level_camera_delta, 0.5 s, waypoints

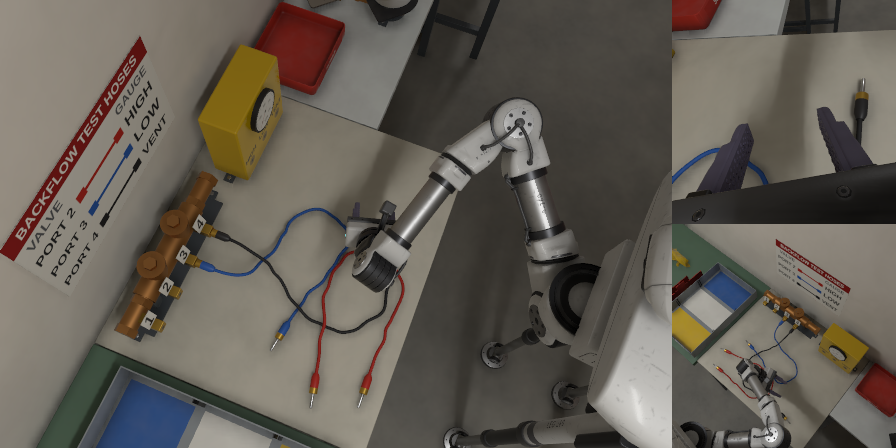R 111 1172 492, 7 61 79, 100 0 -8, 60. Camera 1279, 2 93 36, 100 -3 0

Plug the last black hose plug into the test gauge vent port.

R581541522499542499500
